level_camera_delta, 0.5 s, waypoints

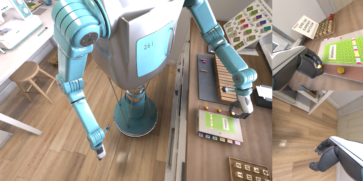R -240 845 122, -49 84 24, 40 46 -79, 40, tips 15 19 125, 21 74 125, 4 75 126. L 538 654 277, 0 100 0, -46 0 89, 14, tips 15 -32 124, 24 -61 125, 7 -63 125. Base. Camera 1464, 0 84 55, 100 0 0

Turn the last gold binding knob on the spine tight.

R500500500500500500501t500499500i500500501m500500500 L500500499500390500502t500501500i500500500m500499500 B500500500
